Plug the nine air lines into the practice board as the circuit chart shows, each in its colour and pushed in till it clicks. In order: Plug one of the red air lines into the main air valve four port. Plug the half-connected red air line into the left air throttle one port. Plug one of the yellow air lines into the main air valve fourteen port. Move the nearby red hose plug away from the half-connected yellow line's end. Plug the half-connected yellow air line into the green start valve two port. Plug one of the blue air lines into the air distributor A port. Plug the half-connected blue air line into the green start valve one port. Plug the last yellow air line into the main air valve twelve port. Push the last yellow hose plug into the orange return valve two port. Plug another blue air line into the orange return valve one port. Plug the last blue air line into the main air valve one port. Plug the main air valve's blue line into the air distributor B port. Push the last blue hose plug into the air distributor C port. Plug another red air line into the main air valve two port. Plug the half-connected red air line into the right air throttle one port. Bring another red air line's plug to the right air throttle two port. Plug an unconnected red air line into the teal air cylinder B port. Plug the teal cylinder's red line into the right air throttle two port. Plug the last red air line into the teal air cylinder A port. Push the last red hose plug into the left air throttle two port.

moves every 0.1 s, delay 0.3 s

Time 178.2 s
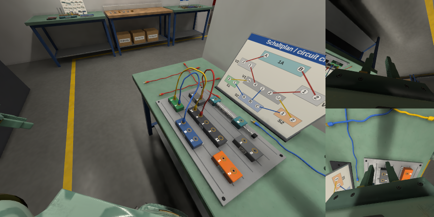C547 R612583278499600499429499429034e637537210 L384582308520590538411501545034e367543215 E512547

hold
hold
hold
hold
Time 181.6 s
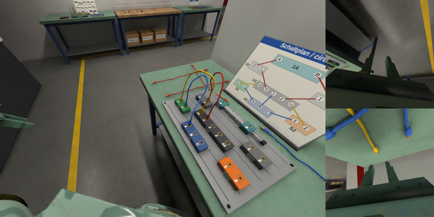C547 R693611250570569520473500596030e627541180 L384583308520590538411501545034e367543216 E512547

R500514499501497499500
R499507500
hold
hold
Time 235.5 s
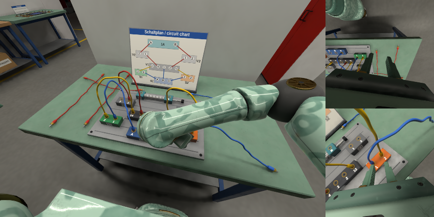C547 R524598310545580539565501424027e570538296 L383555306506599511411500545037e365524233 E512547

R547489480498517503500e542486484
R549492481498517503500e546489479
R549495481498517503500e546491475
R548496480499517502500e545495472
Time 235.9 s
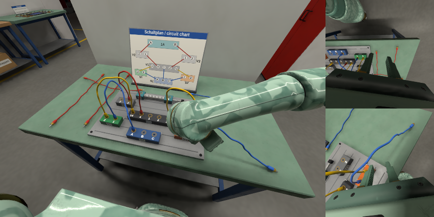C547 R545592302550583525544501410034e588528291 L383554306506599510411500545037e365523234 E512547

R548498479499517502500
R548497480499517503500
R548497480499517503500
R547496480499516503500
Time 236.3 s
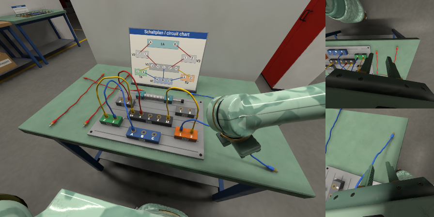C547 R566590294551585511520501402034e609525278 L383554306506599510411500545037e365523233 E512547

R547495480500516503500
R547494481500516503500
R546492481500516503500
R546491482500516503500
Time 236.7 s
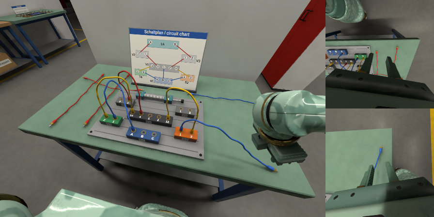C547 R587588285547588498495500400034e627527257 L383554306506599510411500545037e365523233 E512547

R544490483501516503500
R536491486501513502500
R526494489500509501500
R515497494500505500500
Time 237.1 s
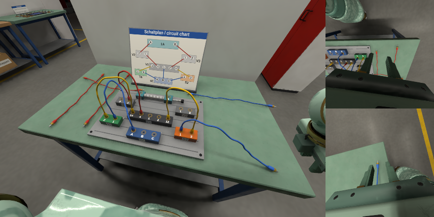C547 R607584278541590488471500404034e636530233 L383554306506599511411500545037e364523233 E512547

L500500500499500500500
hold
hold
hold
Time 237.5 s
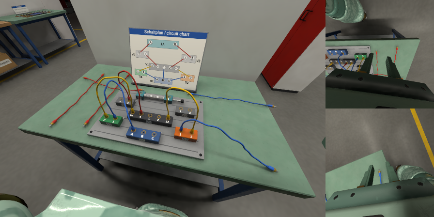C547 R615583275539591484463500407034e637531225 L383554306506599510411501545037e364523234 E512547

hold
L499500499
hold
L499499499
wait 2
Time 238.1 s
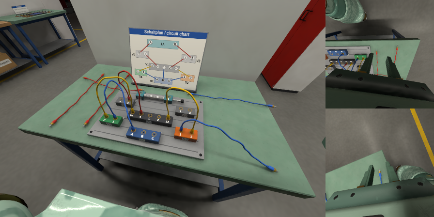C547 R615583275539591484463500407034e637531225 L383554306506599510411501545037e365523234 E512547

hold
B500500498
B501501491
B502503481
B503504472
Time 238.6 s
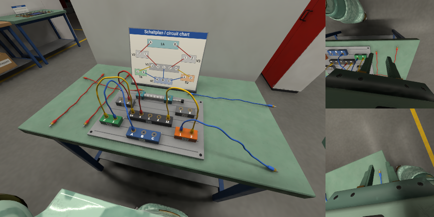C547 R615583275539591484463500407034e637531225 L383554305506599510411501545037e365523234 E512547

B504505463
B505506454
B505507446
B506508439
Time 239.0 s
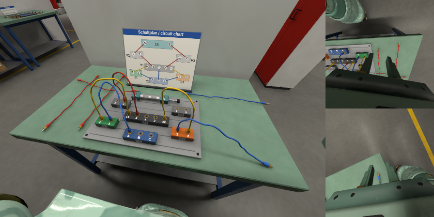C547 R615583275539591484463500407034e637531223 L383554305506599510411501545037e365523236 E512547

B507508433
B508509429
B508510426
B508510423
